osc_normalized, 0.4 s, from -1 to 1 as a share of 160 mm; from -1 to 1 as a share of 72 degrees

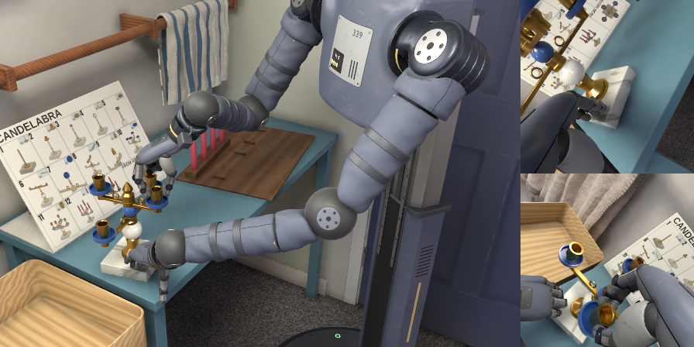R 496 -135 223, -1 0 -100, 89 -45 -1, 22, tips 14 27 124, 24 64 125, 6 64 125, -10 43 56, -22 42 51. L 533 -66 36, 11 -15 -98, -11 98 -16, 96, tips 15 12 123, 21 -106 124, 4 -106 125, -13 -107 122, -28 -104 102. Base. Camera 735 935 882, -36 -79 -49, -91 40 3

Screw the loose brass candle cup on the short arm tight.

[0.004, 0.004, -0.003, -0.002, 0.000, 0.487, 0.35, -0.001, -0.030, 0.001, 0.001, 0.030, 0.003, 0.000, 0.027, 0.000, 0.000, 0.000, 0.000, 0.000, 0.000, 0.000, 0.000, 0.000, 0.000, 0.000, 0.000, 0.000, -1.00, 0.000, 0.000, 0.000, 0.000, 0.000, 0.000, 0.000, 0.000, 0.000, 0.000, 0.000, 0.000, 0.000, 0.000, 0.000, 0.000, 0.000, 0.000]
